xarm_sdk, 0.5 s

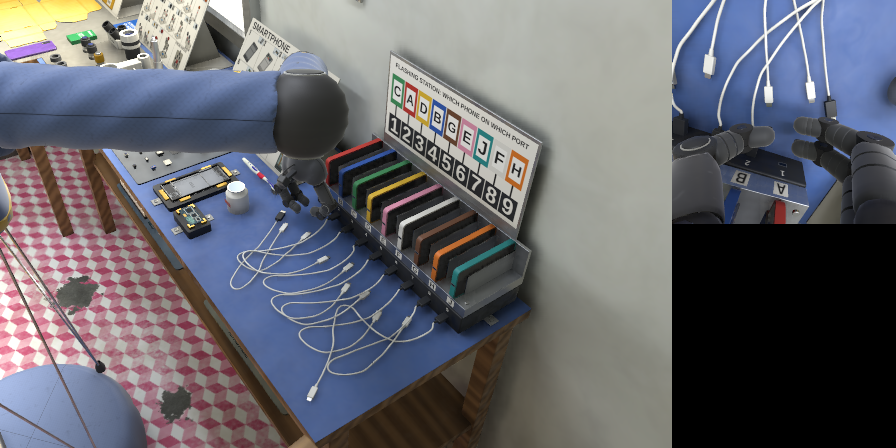R 740 -257 43, 5 0 -100, -27 96 -1, 20, tips 0 -22 158, 15 20 160, -15 20 160. Base. Camera 107 -1206 1001, 45 60 -66, 81 -59 1
arm.set_servo_cartesian([739.6, -257.0, 42.6, -179.3, 2.8, -164.6])
arm.set_gripper_position(113)
arm.move_thumb(0.0, -22.4, 158.3)
arm.move_index(15.2, 20.3, 160.0)
arm.move_middle(-15.2, 20.4, 160.1)
base.move(0.0, 0.0, 0.0)

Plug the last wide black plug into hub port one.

arm.set_servo_cartesian([692.0, -204.6, 42.8, -180.4, 2.8, -146.3])
arm.set_gripper_position(115)
arm.move_thumb(0.0, -22.9, 158.7)
arm.move_index(15.2, 19.8, 160.3)
arm.move_middle(-15.2, 20.5, 160.0)
